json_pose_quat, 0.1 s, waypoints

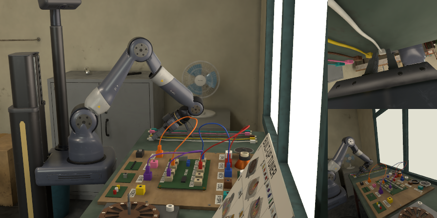R 352 89 800, -77 16 -61, -20 -98 -1, 24. Base. Camera 334 -1702 1317, 3 98 -22, 100 -4 -2
{"arm": {"position": [0.352, 0.089, 0.800], "rotation": [0.046, -0.894, 0.087, 0.438], "gripper": 0.024}, "base": [0.000, 0.000, 0.000]}

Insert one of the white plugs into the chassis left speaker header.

{"arm": {"position": [0.344, 0.091, 0.794], "rotation": [0.046, -0.894, 0.087, 0.437]}}
